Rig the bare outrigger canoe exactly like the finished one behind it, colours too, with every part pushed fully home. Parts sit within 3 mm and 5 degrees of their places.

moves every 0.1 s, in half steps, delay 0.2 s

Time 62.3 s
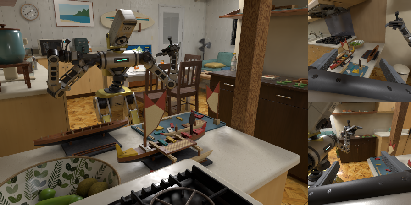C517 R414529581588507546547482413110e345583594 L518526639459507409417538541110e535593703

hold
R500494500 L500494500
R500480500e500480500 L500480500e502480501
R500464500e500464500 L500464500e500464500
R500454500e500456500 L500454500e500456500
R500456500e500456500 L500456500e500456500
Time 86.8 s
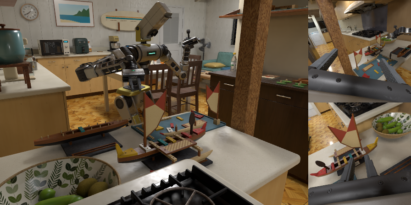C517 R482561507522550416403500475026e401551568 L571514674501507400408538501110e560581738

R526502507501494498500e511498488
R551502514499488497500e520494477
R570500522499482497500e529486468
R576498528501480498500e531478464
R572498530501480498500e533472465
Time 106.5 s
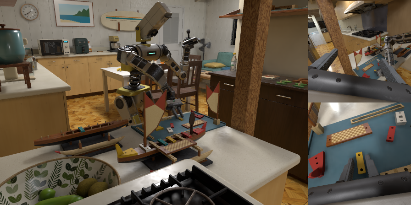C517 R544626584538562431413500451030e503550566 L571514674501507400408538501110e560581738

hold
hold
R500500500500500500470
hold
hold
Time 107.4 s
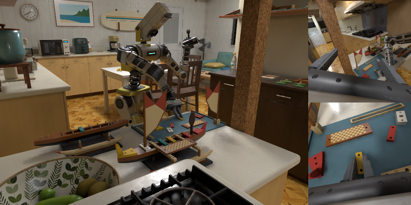C517 R544626584538562431413500451017e503550566 L571514674501507400408538501110e560581738

R507438499
R512422500
R517408498500500500500
R515408494e493436483
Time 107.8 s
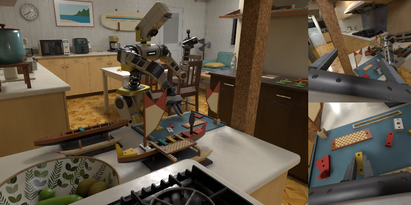C517 R544617584538562432413500451017e503545564 L571514674501507400408538501110e560581738

R506416489e486438479
R492434477500498500500e473452474
R475452461e454456463
R463468443500498500500
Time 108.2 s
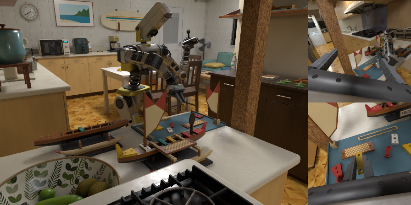C517 R547598583539562432413500451017e501532561 L571514674501506400408538501110e560581738

R454480427
R449486415
R446492411500498500500
R443496412e364510462
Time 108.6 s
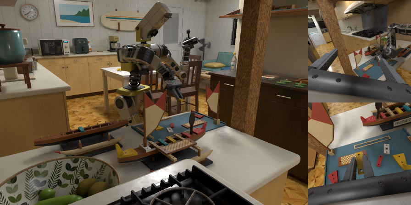C517 R541591574540562433414500449017e488524551 L571514674501506400408538501110e560581738

R440496414e347530471
R432496415e338538488
R429496418498500499500
R426500423
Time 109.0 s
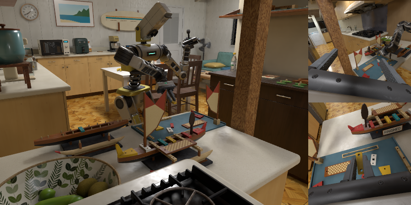C517 R527589553540563433414500448017e458525543 L571514674501506400408538501110e560581738

R420498429
R415498435
R409498441
R405500448
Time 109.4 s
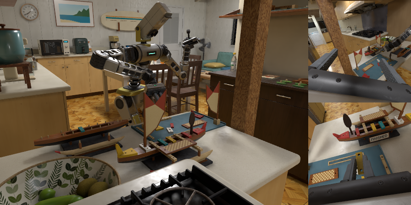C517 R511588536541562433414500448017e426530548 L571514674501506400408538501110e560581738

R400500457500500500500
R398498465
R397498471
R396500477
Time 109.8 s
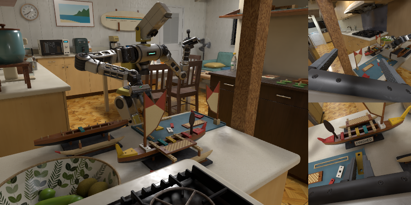C517 R491588525541562433415500448017e399534566 L571514674501507400408538501110e560581738

R393500483
R395500488500498500500
R395500492
R394500494
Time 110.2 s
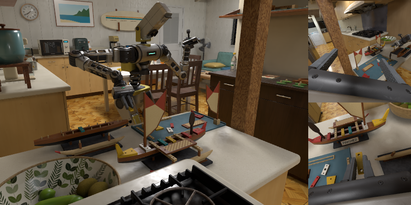C517 R468588520541562433415500448017e385530587 L571514674501506400408538501110e560581738

R394500497
R395502495500498500500
R396504491
R403506486500498500500
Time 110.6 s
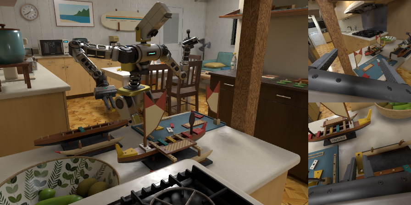C517 R445588518542562433415500447017e381516601 L571514674501506400408538501110e560581738

R414506482e513466489
R431512480500498500500e512478479
R454520479e505502475
R476532485e496526482
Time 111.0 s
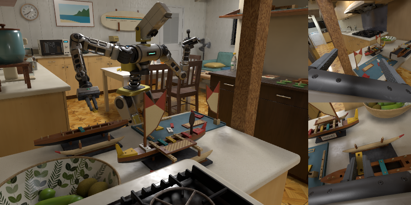C517 R424589516543562434416500446017e384507603 L571514674501507400408538501110e560581738

R497546494500498500500e490544490
R511554501
R516554504
R513546505
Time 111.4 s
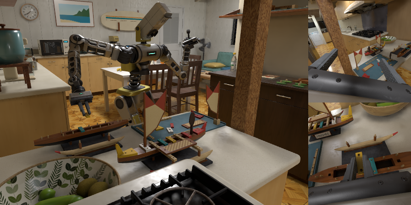C517 R418595513544562435417500445017e383511599 L571514674501507400408538501110e560581738

R509534505
R505520503
hold
R500502500
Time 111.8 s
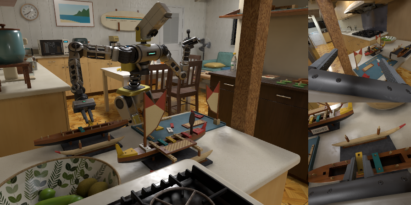C517 R420605514544562435417500444017e381521599 L571514674501507400408538501110e560581738

hold
hold
R498502499
R496504498
R498504499
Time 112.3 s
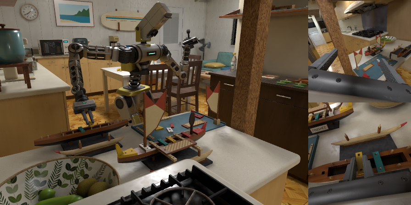C517 R421606514544562435417500444017e381522599 L571514674501507400408538501110e560581738

R500504500
R499506502
R499508502
R500508500
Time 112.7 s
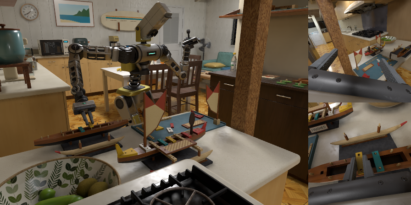C517 R420607513544562435417500444017e381523599 L571514674501507400408538501110e560581738

R500508500
R499510502
R498514504502498501500
R498516504
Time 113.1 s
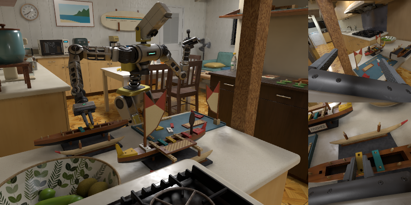C517 R420609514544562435417500444017e381524599 L571514674501506400408538501110e560581738

R498516504504500502500
hold
hold
R499504502502500501510
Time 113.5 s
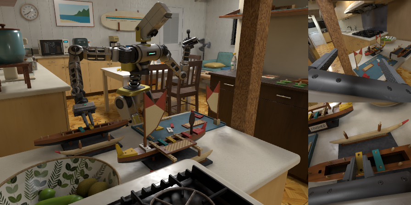C517 R420610514544561435417500444017e381525598 L571514674501506400408538501110e560581738

R499500502500500500500
R500486500498500499500
R500476500
R500482500
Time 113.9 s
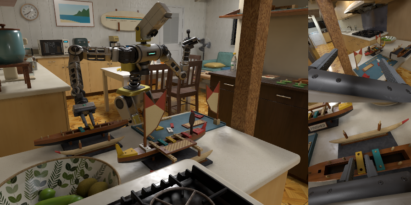C517 R420609514544561435417500444027e381525599 L571514673501507400408538501110e560581738

hold
R500500500
hold
R500500500500500500473
R500502500
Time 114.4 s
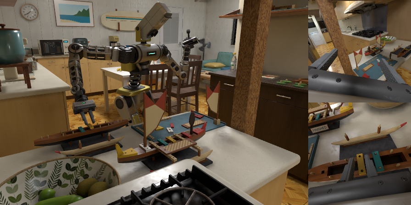C517 R420606514544561435417500444027e381522599 L571514674501507400408538501110e560581738

hold
R500504500
R500508500
R499518502
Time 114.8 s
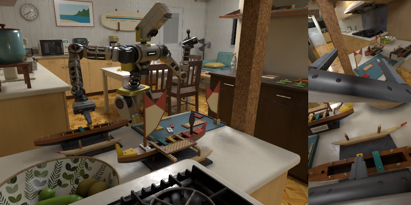C517 R420607514544561435417500444000e381523599 L571514674501507400408538501110e560581738

R498530504504500502500
R497532505505500503500
R493538508507500504500
R494538506507500504500
